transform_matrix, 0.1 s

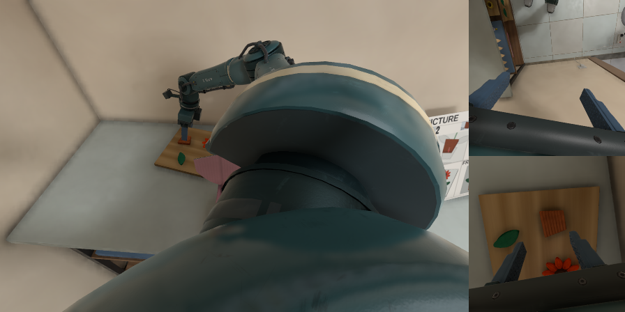R 483 -561 87, 21 7 -98, 29 -96 0, 68. L 382 168 482, 0 0 -100, 0 100 0, 110. Base. Head -66 48. Camera 62 -72 625, 27 -61 -74, -91 -41 0
right matrix: 0.934 0.293 0.206 0.483 0.285 -0.956 0.068 -0.561 0.216 -0.004 -0.976 0.087; gripper: 0.068
left matrix: -1.000 -0.001 0.001 0.382 -0.001 1.000 -0.001 0.168 -0.001 -0.001 -1.000 0.482; gripper: 0.110
base: 0.000 0.000 0.000
head: -1.151 0.837

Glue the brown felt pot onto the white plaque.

right matrix: 0.928 0.259 0.269 0.507 0.250 -0.966 0.068 -0.565 0.277 0.004 -0.961 0.071
head: -1.149 0.837
